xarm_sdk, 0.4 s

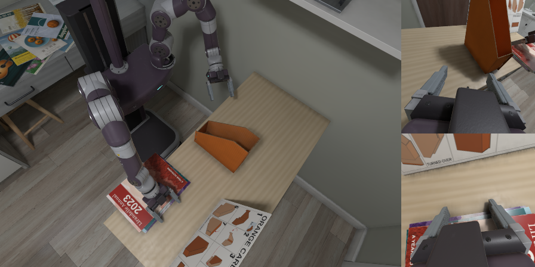R 589 -325 20, 66 -1 -75, 0 -100 1, 94. L 432 219 139, 74 -49 -47, -55 -84 1, 94. Base. Camera 717 -399 1013, -23 40 -89, 76 64 9
right.set_servo_cartesian([588.9, -325.4, 20.3, 179.6, -41.2, 0.1])
right.set_gripper_position(850)
left.set_servo_cartesian([432.0, 218.5, 138.8, 179.2, -62.3, -32.5])
left.set_gripper_position(850)
base.move(0.0, 0.0, 0.0)

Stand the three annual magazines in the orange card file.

right.set_servo_cartesian([583.4, -325.1, 50.7, 180.5, -41.0, -0.4])
left.set_servo_cartesian([432.0, 218.4, 138.8, 179.3, -62.2, -32.5])
base.move(-0.1, 0.0, 0.0)
